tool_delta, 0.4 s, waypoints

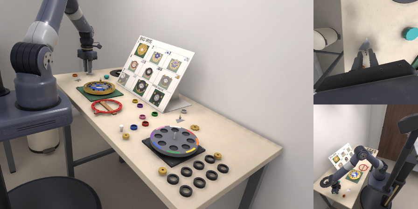R -377 439 1321, 0 100 -1, 90 -1 -44, 20. Base. Camera 468, 4 43 90, 100 -9 0

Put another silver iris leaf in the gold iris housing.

R499499513500500500500 B500500500
